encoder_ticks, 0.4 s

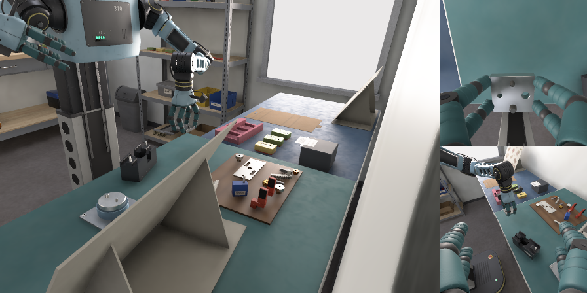R joints -32 50 59 127 -53 90 -137, 325 -302 351, 30 83 -48, 93 -37 -6, 112, tips 19 -66 131, 19 66 131, -19 66 131, -19 -66 131. L joints 48 22 -67 101 -128 100 -21, 416 43 85, 1 0 -100, 4 -100 0, 51, tips 19 32 130, 19 -35 131, -19 -34 131, -19 33 131. Torso joints 798. Base. Camera 1049 -696 460, -49 76 -42, 83 56 4
1683,2619,2723,3492,1441,3072,490,112,19,-66,131,19,66,131,-19,66,131,-19,-66,131,2595,2298,1290,3193,595,3183,1813,51,19,32,130,19,-35,131,-19,-34,131,-19,33,131,798,0,0,2048

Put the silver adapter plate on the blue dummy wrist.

1683,2619,2724,3492,1441,3072,490,112,19,-66,131,19,66,131,-19,66,131,-19,-66,131,2672,2283,1234,3179,660,3166,1433,36,19,22,129,19,-18,128,-19,-17,128,-19,18,128,798,0,0,2048
